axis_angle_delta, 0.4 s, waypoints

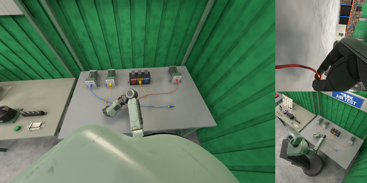R 162 465 55, -31 76 -58, -92 -38 0, 5, tips 20 38 148, 21 72 150, 8 53 77, -14 50 68. Base. Head 43 54. Camera 83 50 790, 42 40 -81, 68 -73 0

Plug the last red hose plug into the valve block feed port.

position: 7.9 -1.0 1.8; rotation: 0.01 0.00 -1.00 27.5; gripper: 0.0; thumb: 0.1 1.4 -0.4; index: 0.3 -1.6 -0.6; middle: 0.0 0.1 -0.2; ring: 0.0 0.2 -0.1
base: 0.0 0.0 0.0
